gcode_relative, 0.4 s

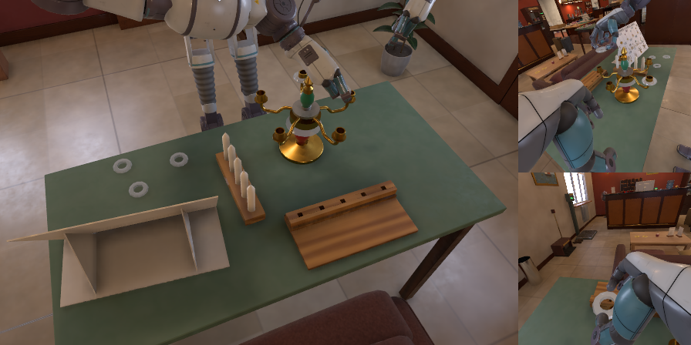R 602 154 296, 4 58 -81, 100 -5 1, 30, tips 24 24 135, 24 92 137, 9 56 79. L 387 447 261, -22 -26 -94, -77 63 0, 40, tips 22 -16 146, 22 -99 147, 8 -54 93. Base. Camera 1267 -291 941, -58 20 -79, 32 95 0

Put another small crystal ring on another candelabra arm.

T1 G91 G1 X-32.3 Y77.6 Z-20.2 A-0.1 B0.2 C-1.8 S14.5
T2 G91 G1 X0.0 Y0.0 Z0.0 A0.0 B0.0 C0.0 S40.3
